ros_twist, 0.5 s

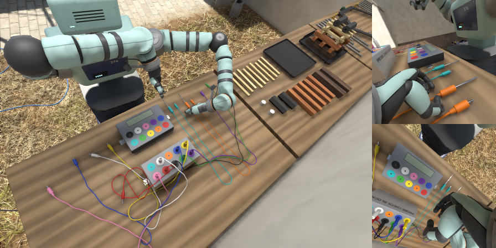R 434 139 1037, 92 4 -40, -40 29 -87, 11, tips 14 23 90, 14 56 92, 5 36 62. L 418 304 829, -56 -7 -82, -13 99 1, 10, tips 14 -23 91, 15 -56 92, 5 -36 62. Base. Camera 786 -38 1584, -35 33 -88, 47 87 14

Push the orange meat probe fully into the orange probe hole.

right_twist: {linear: {x: 0.000, y: 0.000, z: 0.000}, angular: {x: 0.00, y: 0.00, z: 0.00}}
right_gripper: {position: 0.011}
right_thumb: {thumb_x: 0.000, thumb_y: 0.000, thumb_z: 0.000}
right_index: {index_x: 0.000, index_y: 0.000, index_z: 0.000}
right_middle: {middle_x: 0.000, middle_y: 0.000, middle_z: 0.000}
left_twist: {linear: {x: -0.034, y: -0.004, z: -0.022}, angular: {x: 0.01, y: -0.01, z: 0.00}}
left_gripper: {position: 0.010}
left_thumb: {thumb_x: 0.000, thumb_y: 0.000, thumb_z: 0.000}
left_index: {index_x: 0.000, index_y: 0.000, index_z: 0.000}
left_middle: {middle_x: 0.000, middle_y: 0.000, middle_z: 0.000}
cmd_vel: {linear: {x: 0.000, y: 0.000}, angular: {z: 0.000}}
